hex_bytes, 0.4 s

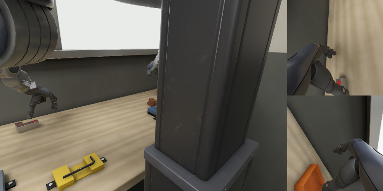R 83 211 1036, 31 76 57, -68 -23 69, 86, tips 15 -5 125, 23 94 128, 6 98 125, -10 40 66, -22 39 59. L -426 292 628, -20 98 9, -41 0 -91, 92, tips 15 7 124, 24 -101 126, 7 -100 125, -10 -40 66, -21 -39 59. Base. Camera 377, 1 32 95, 100 -2 0

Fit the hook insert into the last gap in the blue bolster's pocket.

8038007F980080080019E80080080080080080080080080080080080080080080064A9E88D98C275AAA50AE800800800800800800800800800800800800800800800800800800
